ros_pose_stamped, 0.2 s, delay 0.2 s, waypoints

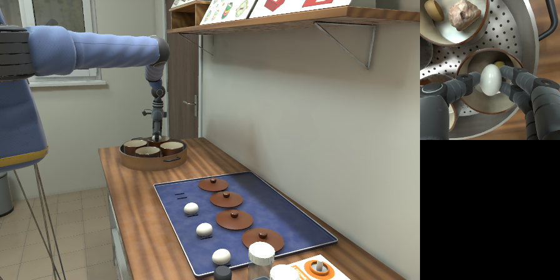R 833 269 88, -6 3 -100, 55 83 -1, 29, tips 0 -27 176, 15 25 178, -15 25 178. Base. Camera -81 -1188 599, 64 71 -29, 74 -67 2
pose: {position: {x: 0.8332, y: 0.2686, z: 0.0883}, orientation: {x: -0.288, y: -0.957, z: -0.005, w: 0.032}}
gripper: {position: 0.0287}
thumb: {thumb_x: 0.0000, thumb_y: -0.0265, thumb_z: 0.1760}
index: {index_x: 0.0152, index_y: 0.0246, index_z: 0.1782}
middle: {middle_x: -0.0152, middle_y: 0.0248, middle_z: 0.1780}
base: {forward: 0.0000, left: 0.0000, turn_left: 0.000}

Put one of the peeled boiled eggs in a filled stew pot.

pose: {position: {x: 0.8335, y: 0.2672, z: 0.0812}, orientation: {x: -0.287, y: -0.958, z: -0.008, w: 0.028}}
gripper: {position: 0.0139}
thumb: {thumb_x: 0.0000, thumb_y: -0.0216, thumb_z: 0.1748}
index: {index_x: 0.0152, index_y: 0.0206, index_z: 0.1772}
middle: {middle_x: -0.0152, middle_y: 0.0209, middle_z: 0.1770}
base: {forward: 0.0000, left: -0.0001, turn_left: 0.000}
